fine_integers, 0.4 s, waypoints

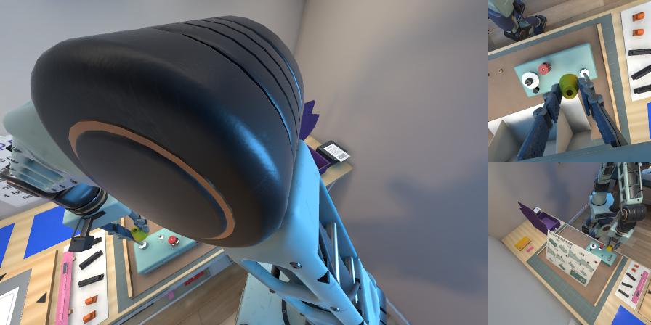R 57 509 1035, 1 -1 -100, -72 69 -1, 32. Base. Camera -6 158 1525, 63 19 -75, 29 -96 0
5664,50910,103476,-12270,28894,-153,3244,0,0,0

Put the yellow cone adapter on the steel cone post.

4089,54880,102445,-12799,28658,-105,2041,-2,4,0
